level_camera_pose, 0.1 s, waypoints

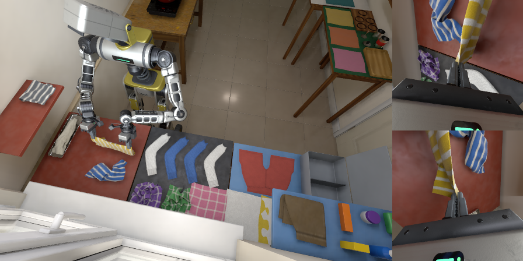R -598 1059 468, -12 89 -45, -23 -46 -86, 2. L -375 1058 405, -11 88 -45, 22 47 86, 2. Base. Camera 1980, 2 90 44, 100 -2 0
R351765367488589455477454414002 L406764351489588455522547586002 B500500500

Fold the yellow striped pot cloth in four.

R350764366487587453478451416000 L406763350489587452522549584000
